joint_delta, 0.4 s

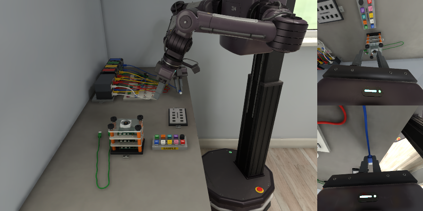R joints 79 60 -115 120 -43 -6 49, 342 -129 49, -2 41 -91, -100 -5 0, 13. L joints 91 65 -84 100 -74 -2 97, 556 294 248, 33 -17 -93, 47 88 1, 40. Torso joints 776. Base. Camera 734 1112 640, -19 -86 -47, -97 23 -3

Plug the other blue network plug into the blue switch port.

R605589580626391545665487 L498500499500502499500500 T502 B500500500
